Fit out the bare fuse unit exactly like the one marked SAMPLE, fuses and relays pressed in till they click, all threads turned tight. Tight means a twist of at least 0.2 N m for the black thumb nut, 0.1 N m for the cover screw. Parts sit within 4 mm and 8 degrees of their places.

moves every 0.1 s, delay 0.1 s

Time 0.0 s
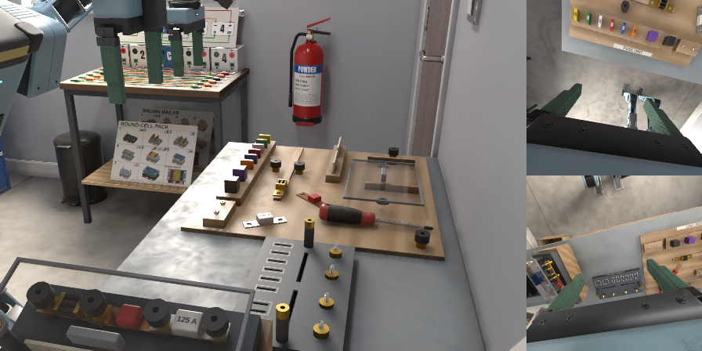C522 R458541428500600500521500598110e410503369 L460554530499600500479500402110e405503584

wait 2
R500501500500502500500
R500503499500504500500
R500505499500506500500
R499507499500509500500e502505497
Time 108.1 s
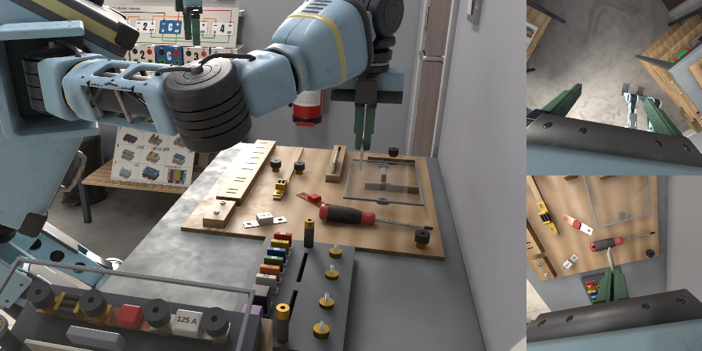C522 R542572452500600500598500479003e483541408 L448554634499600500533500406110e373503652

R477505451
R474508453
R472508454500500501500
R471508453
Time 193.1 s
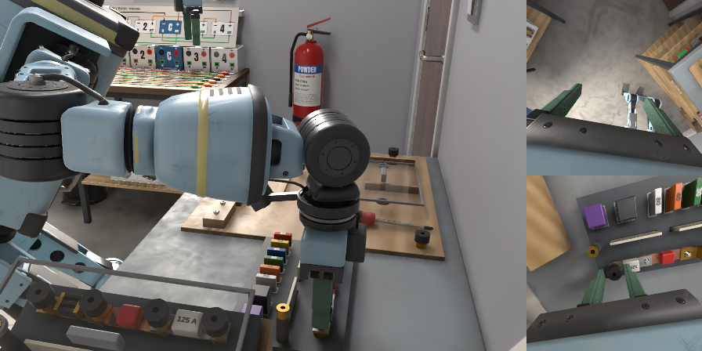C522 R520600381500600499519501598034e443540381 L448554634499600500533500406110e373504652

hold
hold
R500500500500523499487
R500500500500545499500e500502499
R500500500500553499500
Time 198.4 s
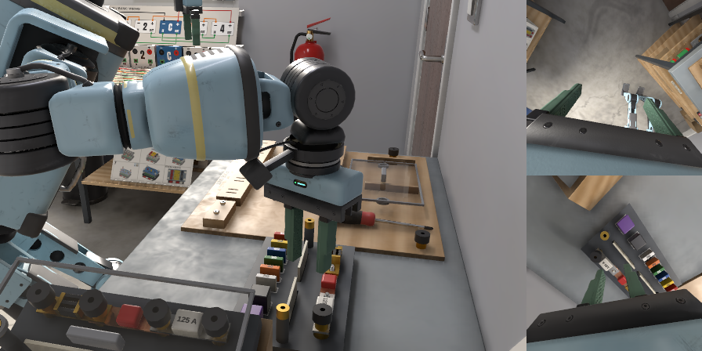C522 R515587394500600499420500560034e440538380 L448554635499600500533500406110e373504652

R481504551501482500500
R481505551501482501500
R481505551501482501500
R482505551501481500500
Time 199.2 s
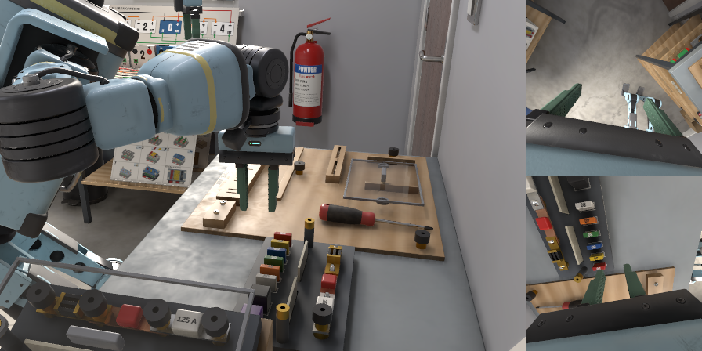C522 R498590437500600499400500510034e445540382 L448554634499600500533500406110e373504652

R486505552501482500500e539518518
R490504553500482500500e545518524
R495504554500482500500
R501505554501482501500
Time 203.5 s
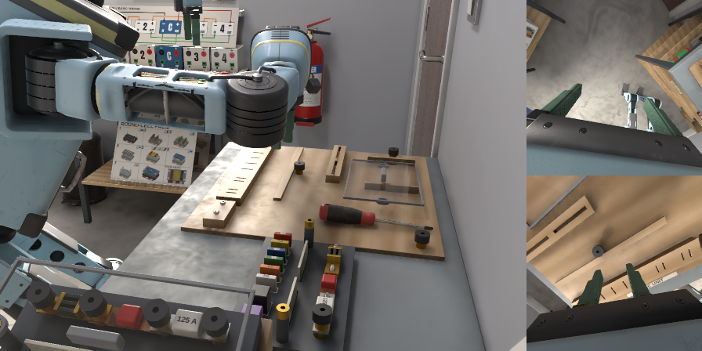C522 R512593518500600499451499413042e499551443 L448554635499600500533500406110e373504652

R517508504500484500500
R515508503500485499500
R513508503500487499500
R508505502500492500500
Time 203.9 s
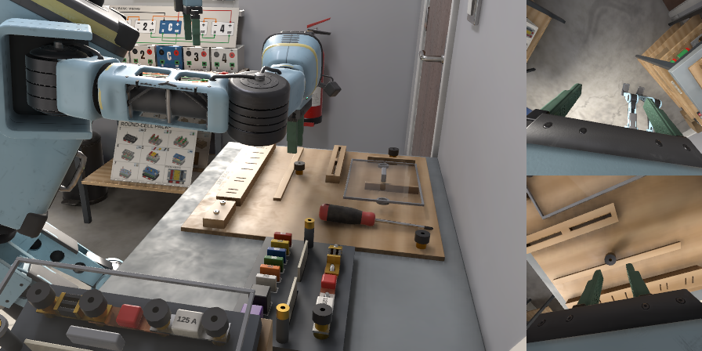C522 R519596519500600499473499404042e499552446 L448554634499600500533500406110e373504652

hold
hold
hold
hold
hold
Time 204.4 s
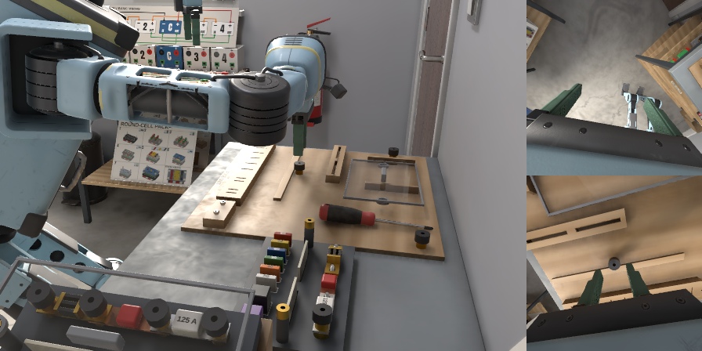C522 R521597520500600499480499402042e499552447 L448554634499600500533500406110e373504652

hold
R500512500
R500523500501500500500
R500524499
R500516499
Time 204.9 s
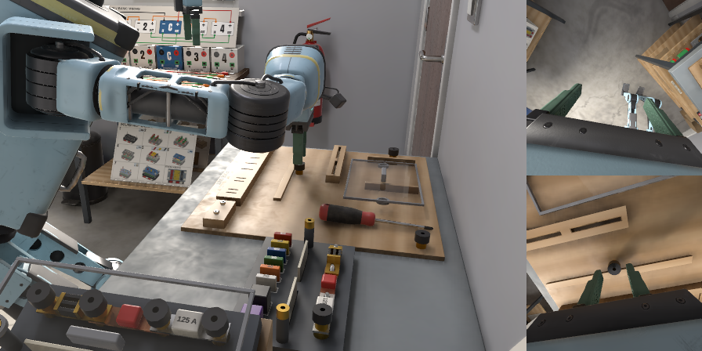C522 R521603520500600500480500402042e499555446 L448554635499600500533500406110e373504652

R500509500
hold
hold
hold
R500500500500500500477
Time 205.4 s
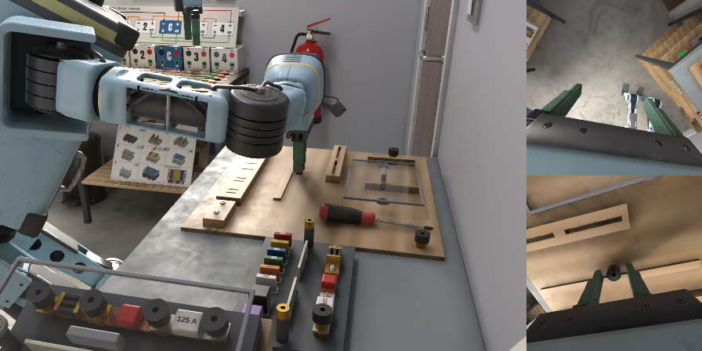C522 R521607520500600500480500402042e499557446 L448554634499600500533500406110e373504652

hold
hold
hold
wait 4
R500484500
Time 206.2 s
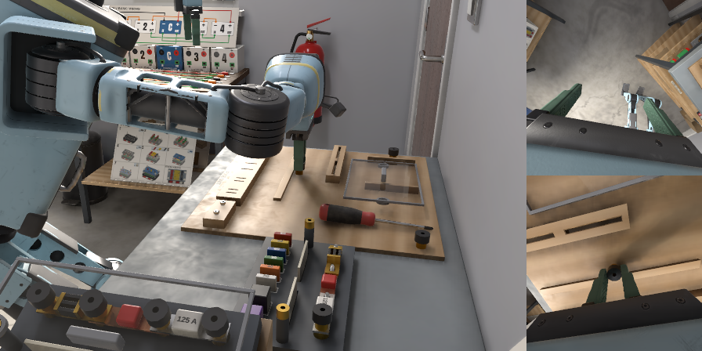C522 R521607520500600500480500402024e499557446 L448554634499600500533500406110e373504652

R500468499500499500500
R504458493500495500500
R509458484500490501500
R518468471500486501500
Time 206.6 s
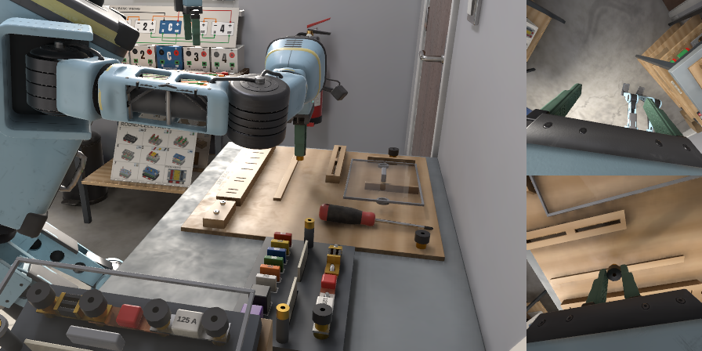C522 R522595519501600500483500401024e499552445 L448554635499600500533500406110e373504652

R526482459499483500500
R528492453500482500500
R526496451500481500500
R521498448500481500500
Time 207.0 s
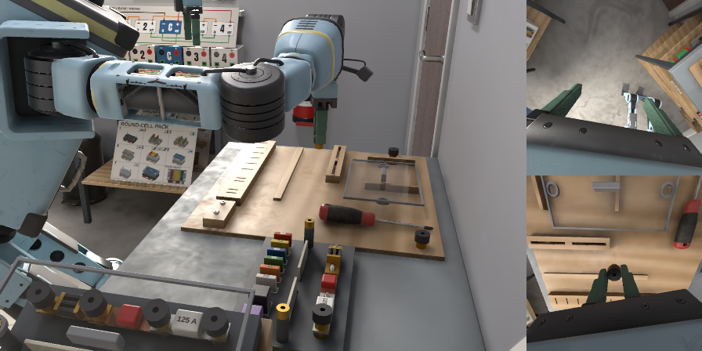C522 R532586503500600500507500400024e497547435 L448554634499600500533500406110e373504652

R515499446499481500500
R509499445500481500500e483495465
R504498445500481500500
R499497445500481499500
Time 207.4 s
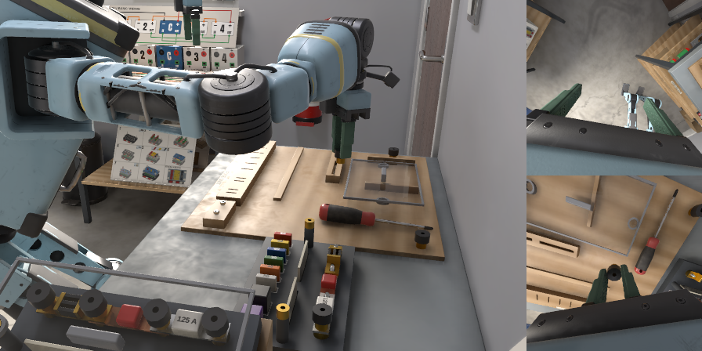C522 R539585480500600501535501406024e491546421 L448554634499600500533500406110e373504652

R494498445500481500500
R491498445499481500500
R489498446499481500500
R488498446500481500500
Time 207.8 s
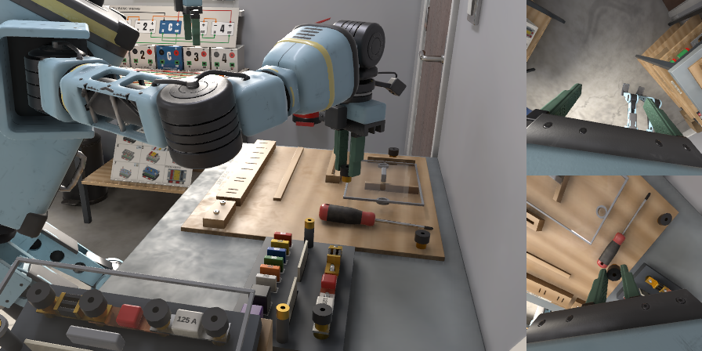C522 R537584456500600500560500420024e480545405 L448554634499600500533500406110e373504652

R487498446500481501500
R486498446500481501500
R486498446500481500500
R486499446499481500500
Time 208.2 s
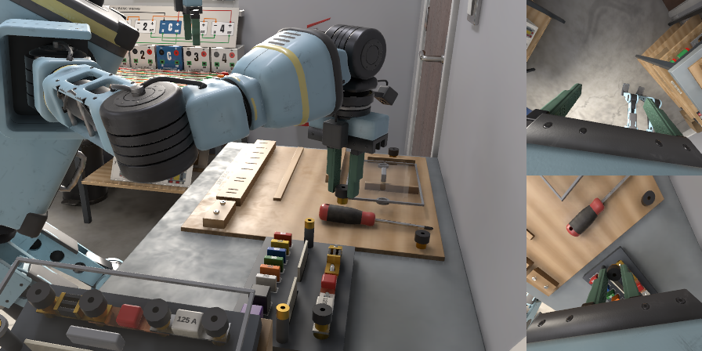C522 R532583432500600501580501440024e467545393 L448554634499600500533500406110e373504652

R486499446499481500500
R487503446500481500500
R488508449500482500500
R490518461500484500500
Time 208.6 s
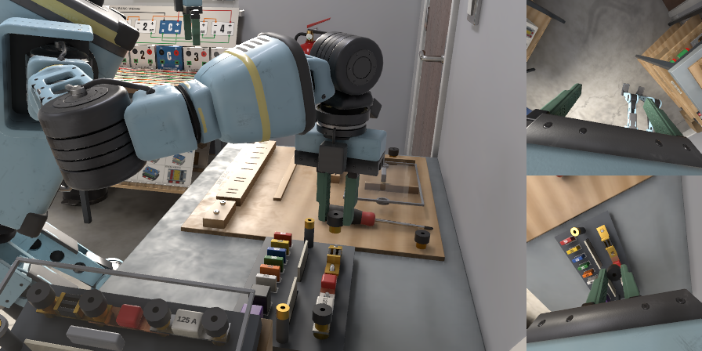C522 R527583408500600501594500465024e454543385 L448554634499600500533500406110e373504652

R493527474499487500500
R497527487499493500500
R500521496
R500512500
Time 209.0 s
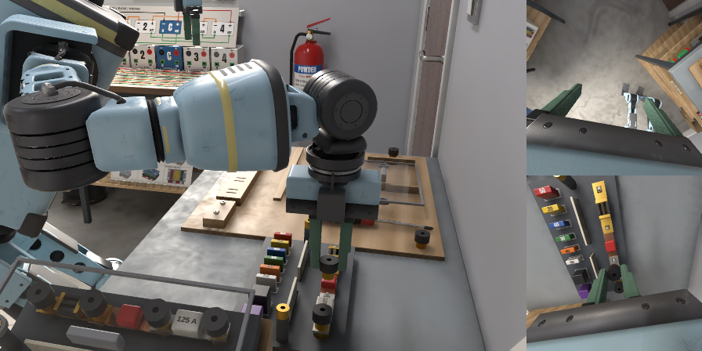C522 R524593396500600500599500483024e447543382 L448554634499600500533500406110e373504652

hold
R500500501
hold
hold
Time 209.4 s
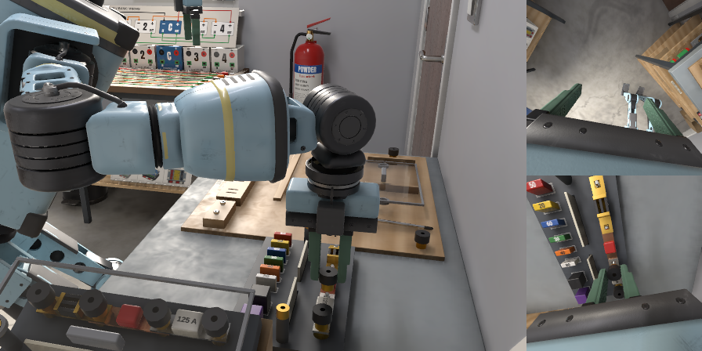C522 R524596396500600500599500483024e447543382 L448554634499600500533500406110e373504652

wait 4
R500501500
R500502500501499500500
R500504500
R500505500
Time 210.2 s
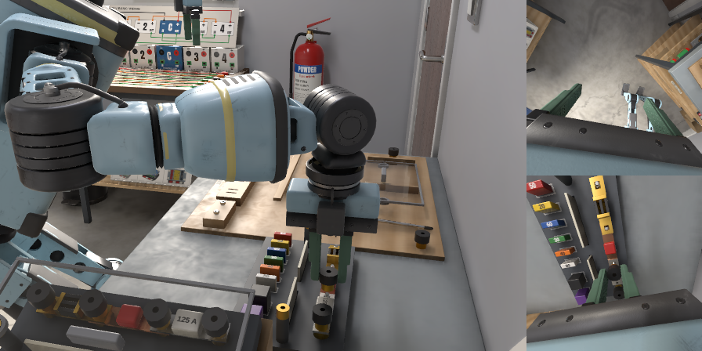C522 R524596396500600501599500483024e447543382 L448554634499600500533500406110e373504652

R500505500
R499505500
R499506500
R500506500
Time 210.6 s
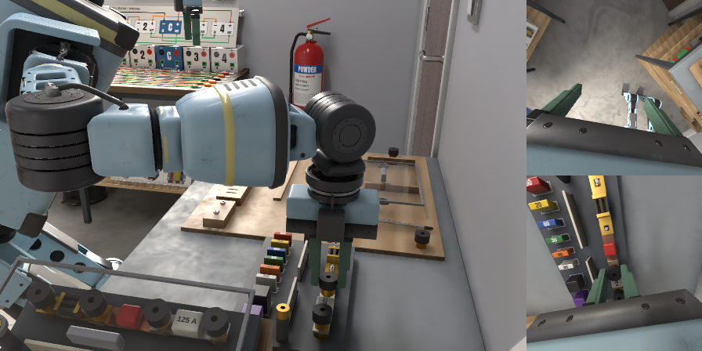C522 R524599396500600501599500484024e447543382 L448554634499600500533500406110e373504652

R500504500
R500500500
hold
hold
